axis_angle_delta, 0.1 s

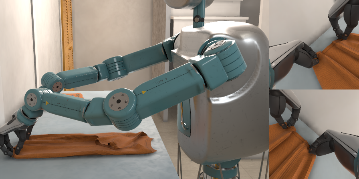R 713 -74 798, 0 14 -99, 99 14 2, 0, tips 16 39 125, 21 52 126, 4 50 126. L 714 59 797, 0 -14 -99, -99 14 -1, 0, tips 16 -40 123, 20 -55 124, 4 -54 124. Base. Camera 411 1158 1247, -8 -97 -22, -100 8 1

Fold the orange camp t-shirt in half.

right position: -0.1 -0.1 -0.2; rotation: -0.62 0.78 -0.10 0.2; thumb: 0.0 1.7 -0.6; index: -0.1 -1.1 -0.4; middle: 0.0 -0.5 -0.2
left position: 0.0 0.0 0.0; thumb: 0.1 -0.9 -0.3; index: 0.0 0.7 -0.3; middle: 0.0 0.1 -0.1
